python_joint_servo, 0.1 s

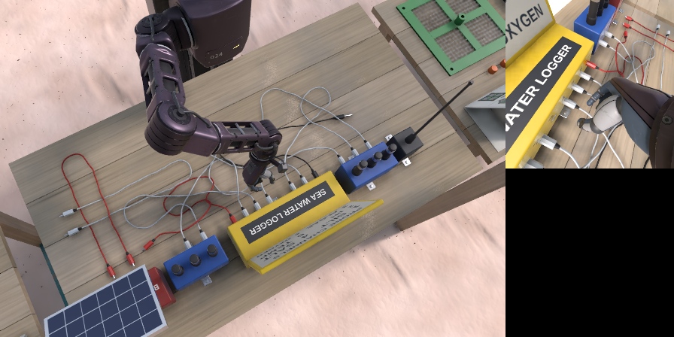R joints 113 21 -130 114 82 -67 -168, 480 -71 87, 34 38 -86, -3 -91 -41, 16, tips 13 20 105, 13 60 105, 5 37 61, -9 34 55, -18 33 50. Torso joints 635. Base. Camera 713 -324 1231, -24 20 -95, 50 86 6
arm.servo_j([1.978, 0.371, -2.270, 1.981, 1.433, -1.175, -2.940])
arm.gripper.move(0.016)
arm.move_thumb(0.013, 0.020, 0.105)
arm.move_index(0.013, 0.060, 0.105)
arm.move_middle(0.005, 0.037, 0.061)
arm.move_ring(-0.009, 0.034, 0.055)
arm.move_little(-0.018, 0.033, 0.050)
torso.move(0.635)
base.move(0.000, 0.000, 0.000)

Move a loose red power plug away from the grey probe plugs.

arm.servo_j([2.025, 0.369, -2.281, 2.024, 1.462, -1.169, -2.923])
arm.gripper.move(0.015)
arm.move_index(0.013, 0.058, 0.106)
arm.move_middle(0.005, 0.037, 0.062)
arm.move_little(-0.017, 0.033, 0.050)
torso.move(0.636)
